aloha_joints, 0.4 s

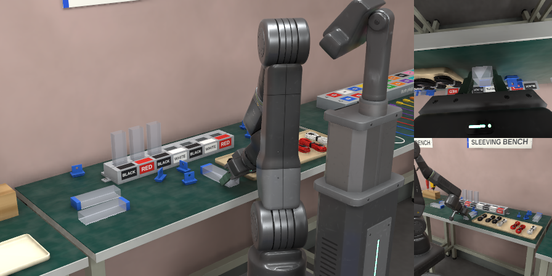R joints 32 9 120 67 24 91, 396 -143 16, 71 0 -71, 0 100 0, 40. Torso joints 227. Base. Camera -789 907 739, 73 -59 -35, -63 -77 -1
[0.563, 0.166, 2.100, 1.165, 0.424, 1.586, 0.37, 0.227, 0.000, 0.000, 0.000]

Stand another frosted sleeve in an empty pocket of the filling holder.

[0.539, 0.121, 2.093, 1.079, 0.426, 1.698, 0.34, 0.227, 0.000, 0.000, 0.000]
